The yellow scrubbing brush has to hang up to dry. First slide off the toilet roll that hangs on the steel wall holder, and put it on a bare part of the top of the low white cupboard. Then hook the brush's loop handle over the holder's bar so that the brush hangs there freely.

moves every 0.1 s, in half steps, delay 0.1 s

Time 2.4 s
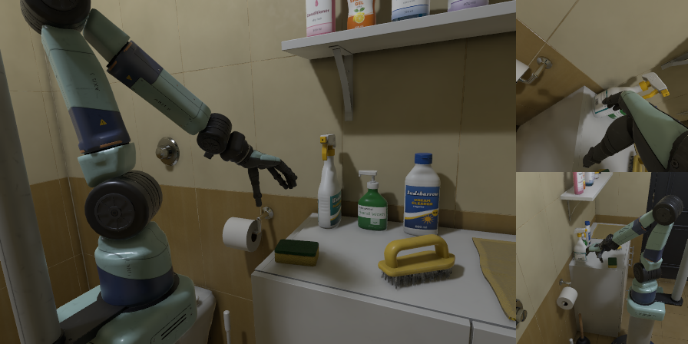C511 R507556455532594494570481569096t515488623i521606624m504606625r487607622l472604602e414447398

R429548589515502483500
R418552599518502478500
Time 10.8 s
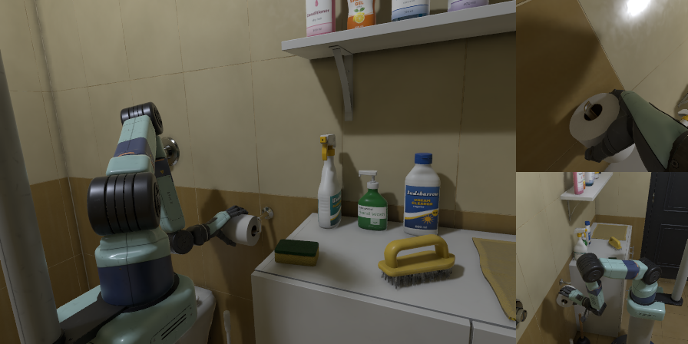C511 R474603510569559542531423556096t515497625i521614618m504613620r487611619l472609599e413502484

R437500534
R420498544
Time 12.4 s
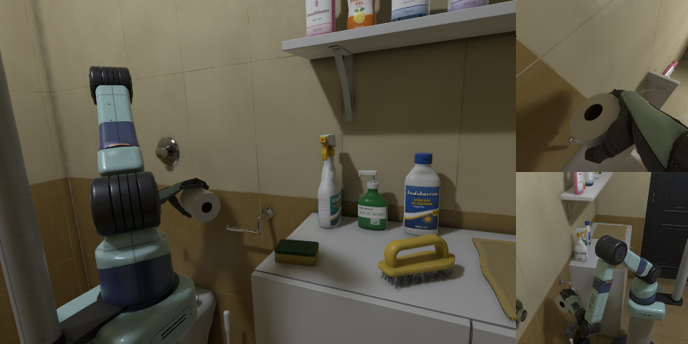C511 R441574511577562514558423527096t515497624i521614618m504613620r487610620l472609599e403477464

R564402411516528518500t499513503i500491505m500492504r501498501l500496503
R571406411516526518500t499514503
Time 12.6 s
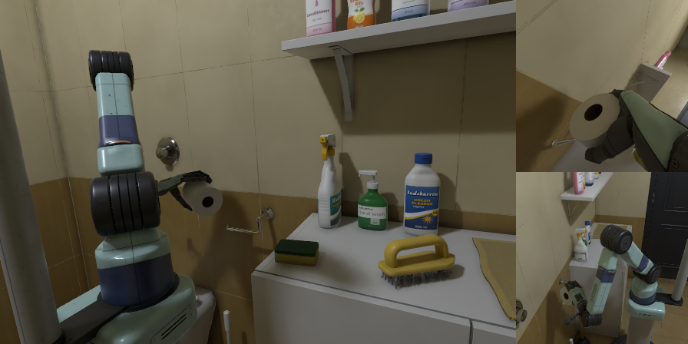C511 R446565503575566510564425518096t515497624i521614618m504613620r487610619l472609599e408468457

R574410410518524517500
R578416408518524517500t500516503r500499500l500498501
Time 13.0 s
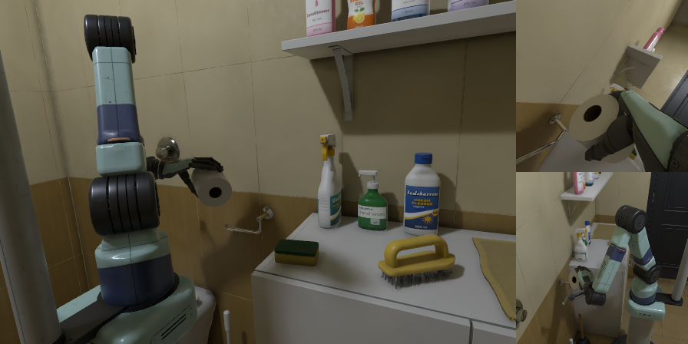C511 R458551489568573507573431501096t514496625i521611620m504610623r488608620l472604602e419454437

R585426404521518519500t501515502m500496501l500502499
R590430405522516518500
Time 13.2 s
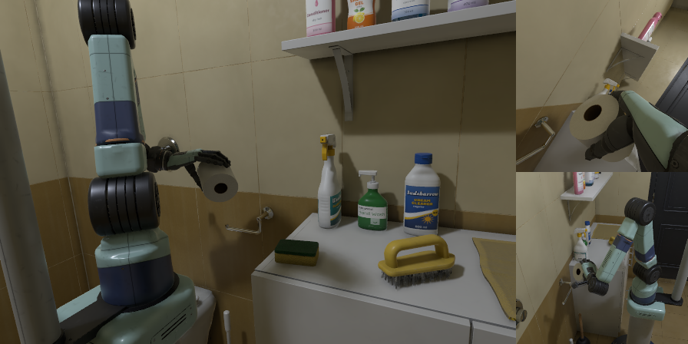C511 R464545481564576508576436493096t514497626i521611620m504610623r487608620l472604602e424449424

R592434406522514518500
R596440405524514518500i500493503m500495501l500498501
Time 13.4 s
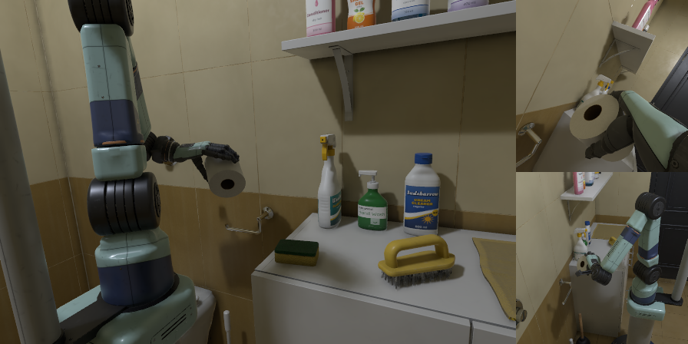C511 R471540473561579510579441486096t515499626i521611620m504610623r487608620l472606601e429446410

R598446406526512517500
R602452405528512516500
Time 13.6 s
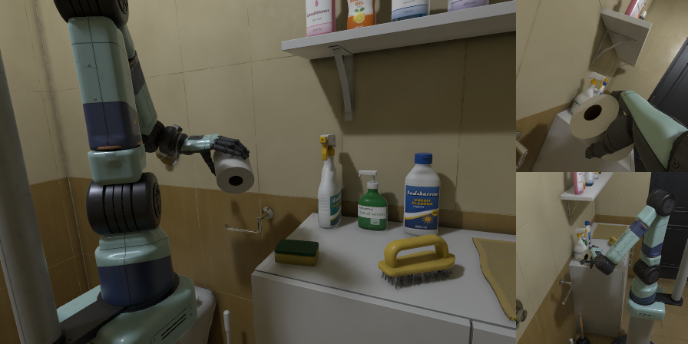C511 R479535466557581514582446479096t515499626i521611621m504610624r487608620l472605602e432445394

R605458406530510516500l500501499e499544324
R609464407532508515500e490554340
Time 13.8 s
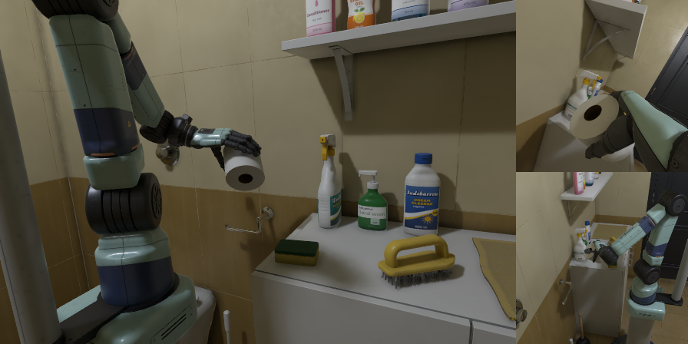C511 R487531458553583518583452472096t515499626i521611621m504609624r487608620l472604602e433447379

R614472410534506515500e486560356
R619482412536506514500e481558378
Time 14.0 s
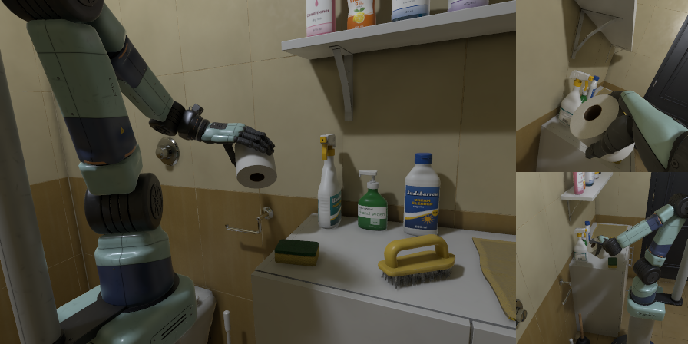C511 R496528451550583525585459467096t515499626i521611621m504609624r487608620l472605601e433451365

R623492417537504511500e486554402
R625506425540504508500e490542430
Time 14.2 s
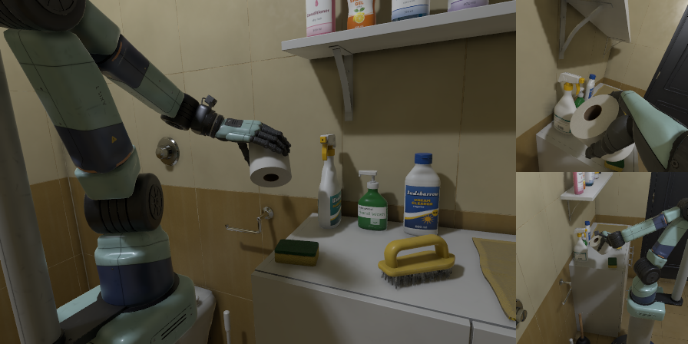C511 R506527444546582532586467462096t515499626i521611621m504609624r487608620l472605601e431457354

R630518432542502508500t501514502m500497500r500501500l500501500e498526459
R631534442544502505500e512506490
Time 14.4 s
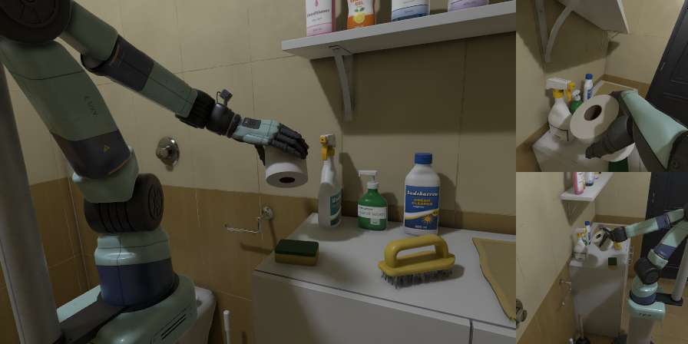C511 R516527438545579541587474458096t515499626i521611621m504609624r487608620l472605601e430461347

R629546449543502503500e539498504
R624562461544502501500t502514502r500499500l500498501e587510491
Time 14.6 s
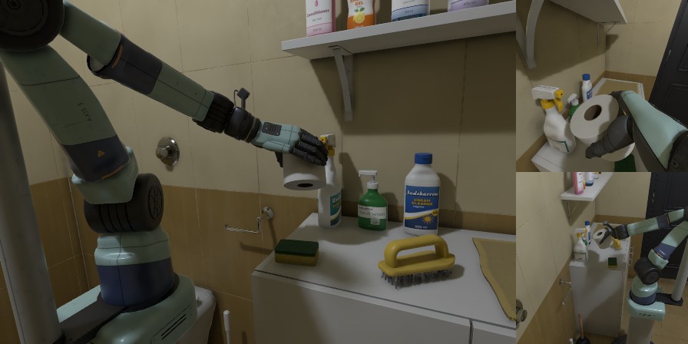C511 R526530434543575551587481455096t515499626i521611621m504609623r487609620l472607601e430462345

R619576473544500499500e640554452
R611594486543500497500e680612412
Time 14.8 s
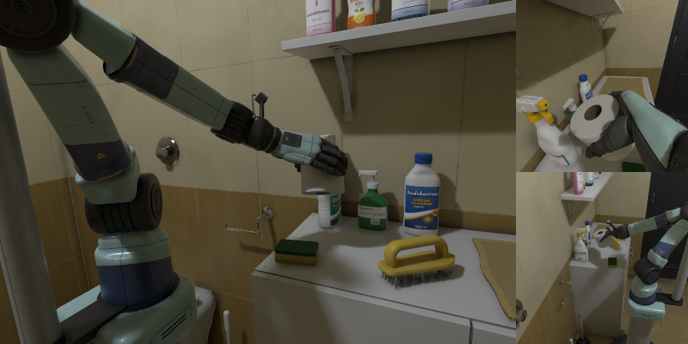C511 R537534431543568560587487452096t515499626i521611621m504609623r487608620l472605602e435462345

R602608499540500494500l500501499e695656399
R585620509536498495500r500496502l500502499
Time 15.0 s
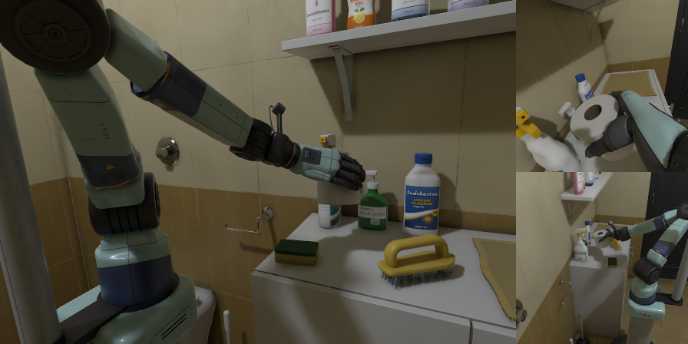C511 R546541430543560568587492451095t515500626i521611621m504609623r487608620l472605602e448469338

R567626514534498494500
R544616513526498496500e609678447
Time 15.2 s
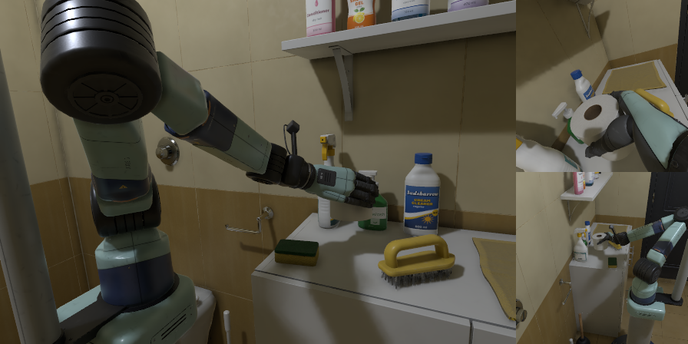C511 R552551431543552574587496451095t515500626i521611621m504609623r487607621l472606601e463484330

R524600509518498497500i499494502l500498501e573628473
R510574505e544566494
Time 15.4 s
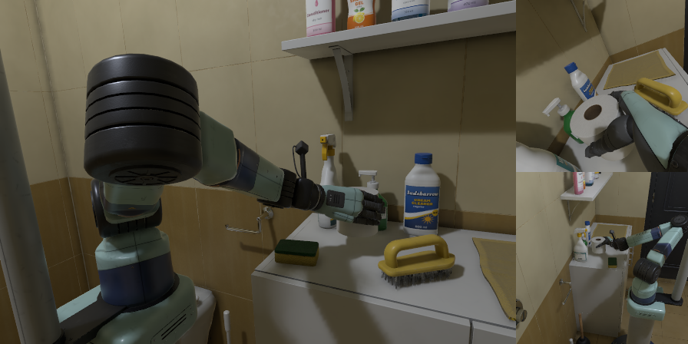C511 R556561432543545578588499452095t515500626i521611621m504609623r487606621l472607601e474500324

R503554501504500499500e528530504
R501532502t500513501r501497501l500501499e519512507
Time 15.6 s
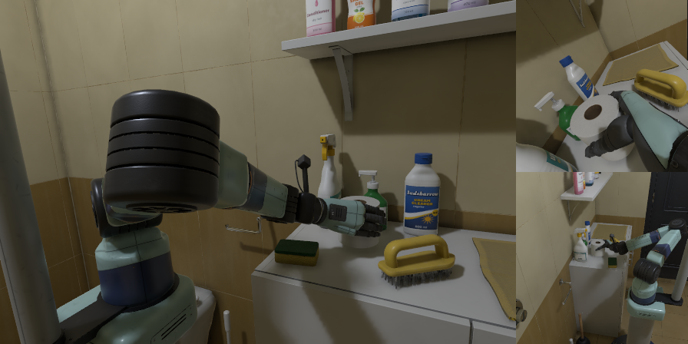C511 R557567433543543579588499452095t516500626i520611621m504609623r487606622l472605602e478508323

R500516500
hold
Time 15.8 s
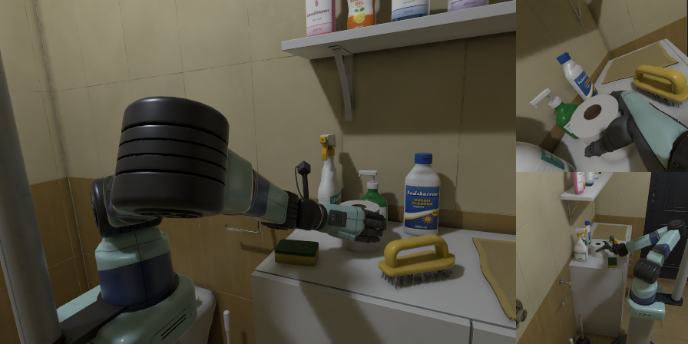C511 R557569433544543579588499452094t517500626i521611621m504609623r488606622l472605601e480509323

hold
Rt497513502i500495502l500501500
hold
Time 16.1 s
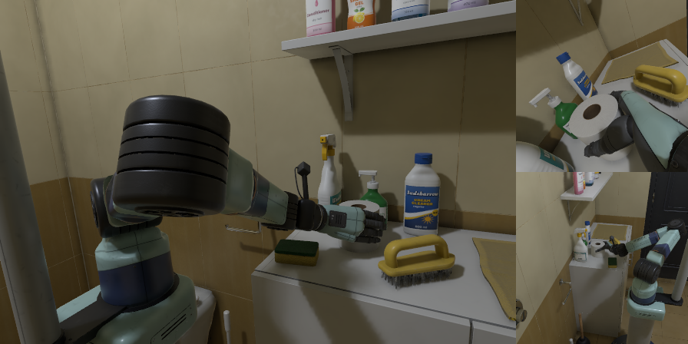C511 R557569433544543579588499452095t517500626i521611621m504609623r488606622l472606601e480509323

Rt498508501i500497501m500498500r500498501
Rt500503500i499499500m500499500r500499500l500501499
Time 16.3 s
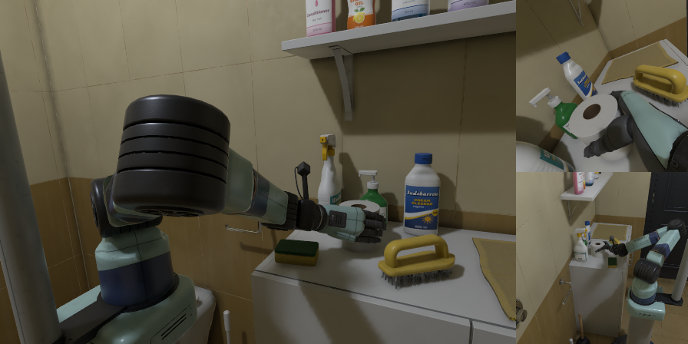C511 R557569433544543579588499452096t517499626i522611621m504609623r488606622l472607600e480509323

R500504500t500499500i499501499m500501499r500501499l500503498
Rt500497500i499504498m500504498r500504498l500504497
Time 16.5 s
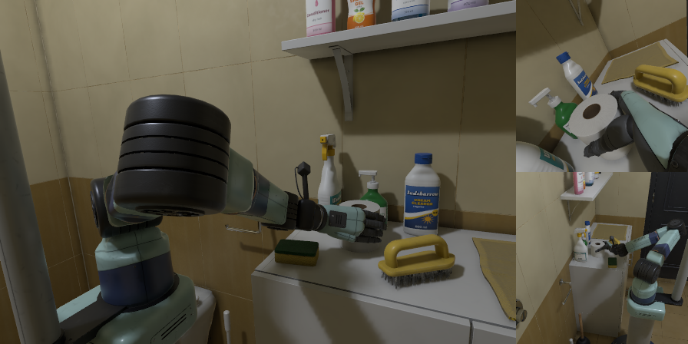C511 R557569433544543579588499452096t518500626i522611620m505610623r488607622l472607601e480509324

Rt499493498i500509494m500508495r500504497l500505496
Rt498478490i500515488m500516489r500513492l498512489
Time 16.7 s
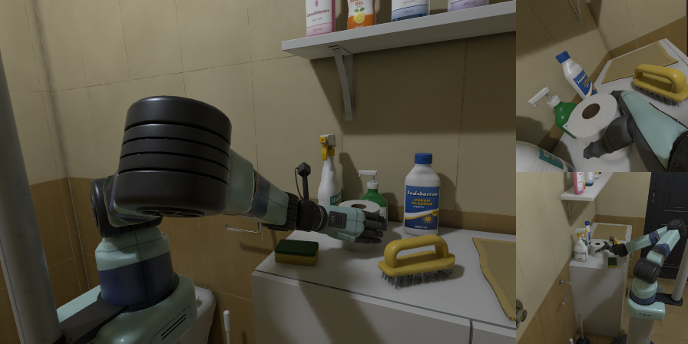C511 R557570433544543579588499452096t518497626i521613619m504611622r488608621l472608599e480509323

Rt500470484i500515488m500511493l499510491
Rt499480489i500507495m500505497r499509494
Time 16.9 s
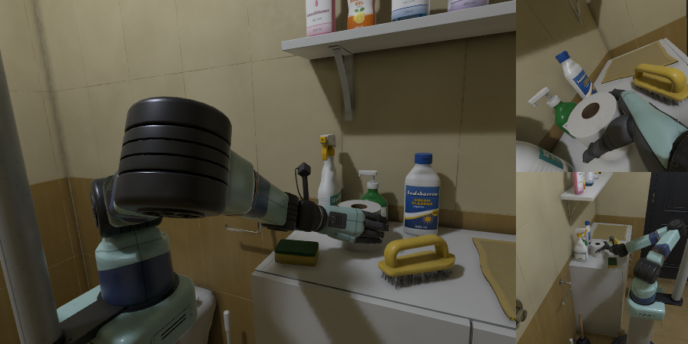C511 R557570433544543579588500452096t517489623i521620614m504618617r488613618l473611598e480510323

Rt498492495i500498503r499505496l499503497
Ri500494506l499503497
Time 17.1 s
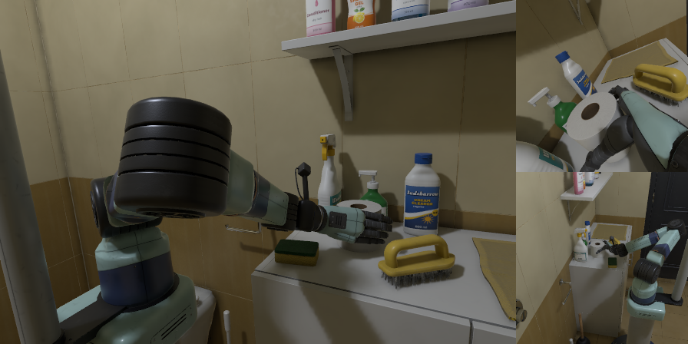C511 R557570433544543579588500452096t517470613i521629608m504624614r488621613l472616593e480510323

Rt499501500i500495504
Rl499503497
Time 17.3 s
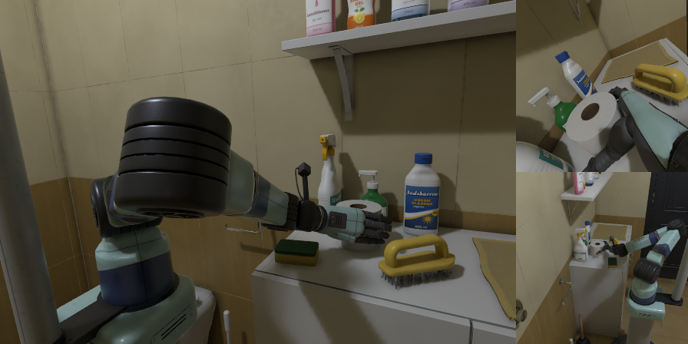C511 R557570433544543579588500452096t515470613i521625612m504623614r487623611l472616593e480510323

hold
hold
R490484482t500505504i500490507m500490507r500491507l500490508
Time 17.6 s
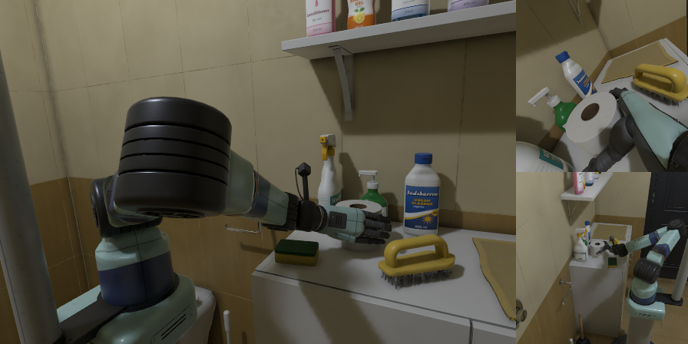C511 R557570433544543579588500452096t515471613i521623613m504623614r487624610l472618592e480510323

R480466464t500512507i500488508m500488508r500489508l500488510
R471444448497504503500i500488508m500488508r500488508l500489508
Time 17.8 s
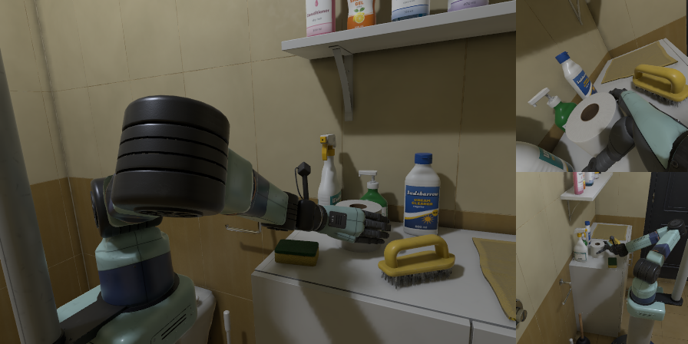C511 R556569432544543579588500452096t515473615i521618617m504619618r487619614l472611597e480509323

R470434444494508506500t500508504i500488506m500488505r500488506l500488507
R476430451485516513500i500488504m500488503r500488504
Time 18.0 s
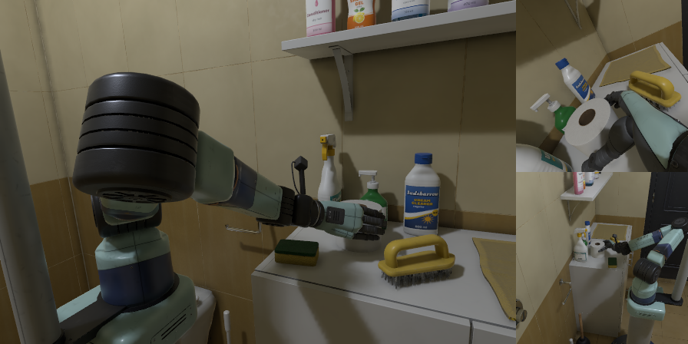C511 R554564427544544578587500451096t515481619i521611622m504611623r487612619l472605602e473504321

R485434459478524517500t500504503i500488503m500488502r500489502
R496442466473530521500t500507503i500492501m500487501r500487500l501491504
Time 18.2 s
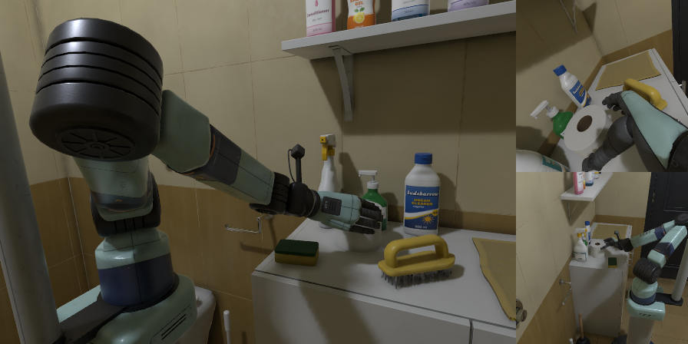C511 R552559423546548575585501447096t515483621i521602625m504603625r487604622l472598606e465493324

R507452468471534522500t500511503i500486500m499487500r500489500l501490503
R518464465472534524500t500512502i500488500m499488500r500488500l500489502
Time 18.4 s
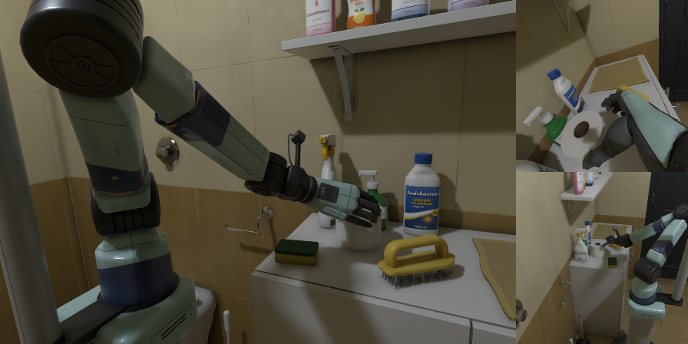C511 R552554420549557566580501440093t515488623i521596625m504595626r488596622l472593608e459476334

R530472463472534524500t500514501i500488500m500489500r500488500e459382676
R542478460472532525500t500513500i500494500m500495500r500495500e478418651
